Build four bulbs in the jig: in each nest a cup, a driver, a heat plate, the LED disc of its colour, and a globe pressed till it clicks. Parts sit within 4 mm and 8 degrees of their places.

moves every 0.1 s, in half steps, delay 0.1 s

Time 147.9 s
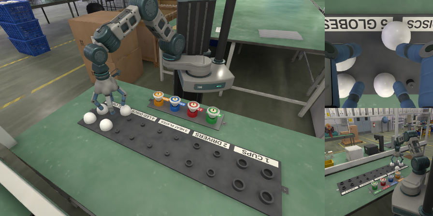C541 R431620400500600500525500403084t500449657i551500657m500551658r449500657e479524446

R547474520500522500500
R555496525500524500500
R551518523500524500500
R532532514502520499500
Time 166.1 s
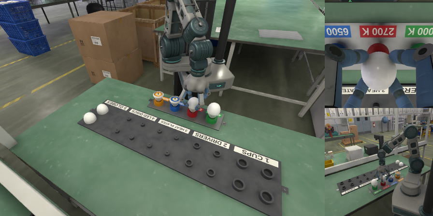C541 R533621398500600499528499404053t500464657i536500656m500535657r465500656e514511452

R500500503
R500494503
R498494501
hold
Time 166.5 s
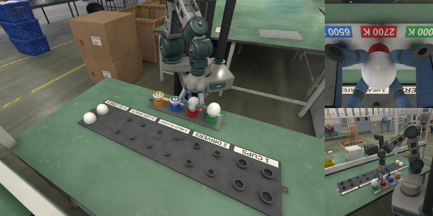C541 R532620398500600500528500404053t500464657i536500656m500535657r465500656e514511453

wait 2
R500498500t500508498i489500497m500488496r511500497
Rt500500501i501500500m500500499r500500501
R500496500t500498500i502500500m500502500r498500500
R502492499t500496500i504500500m500504500r496500500
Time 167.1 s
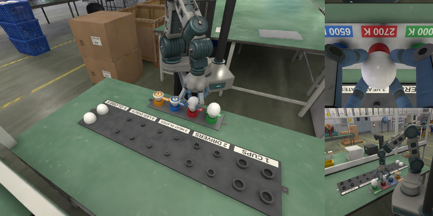C541 R532619398500600500528500404057t500462658i539500657m500537657r463500657e514510453

R502480499t500490499i510500500m500511500r489500499
R500464500t500487500i513500501m500514501r487500500
R491444501t500491500i509500500m500511500
R480432502i505500500
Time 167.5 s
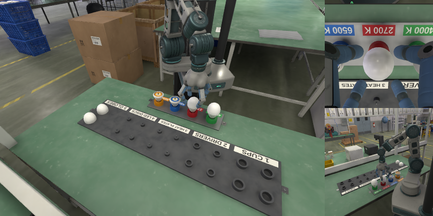C541 R532612398500600500528500404081t500450657i550500657m500549657r451500657e512510457

R451440503i502500500m500502500
R421460507
R399480511
R392494511
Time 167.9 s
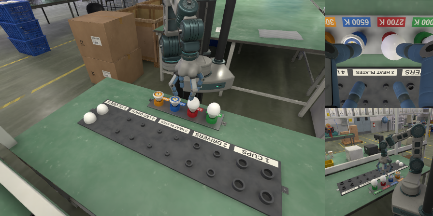C541 R520602399500600500528500404084t500449657i551500657m500551657r449500657e510509464

R389502511
R387508510
R387510510
R387512510
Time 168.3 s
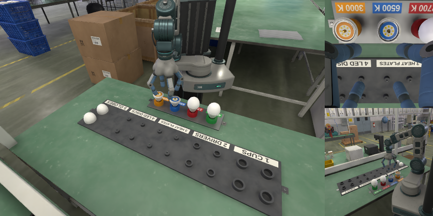C541 R496603402501600500528500404084t500449657i551500657m500551657r449500657e509509467

R388514509
R388516509e468514479
R388516509
R388516512
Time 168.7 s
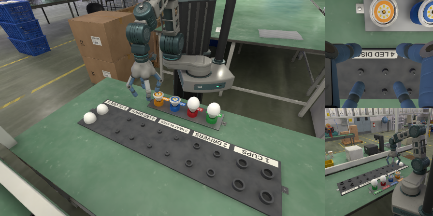C541 R472606404501600500528500404084t500449657i551500657m500551657r449500657e503511463

R388518509
R390520508
R389520511
R390520508
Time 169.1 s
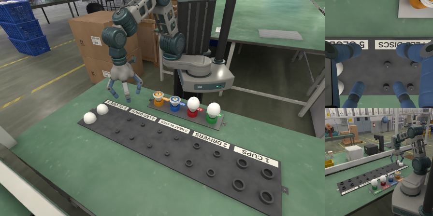C541 R448609407501600500528500404084t500449657i551500657m500551657r449500657e493515457

R390522508
R390524508
R394532507e432552478
R403538506
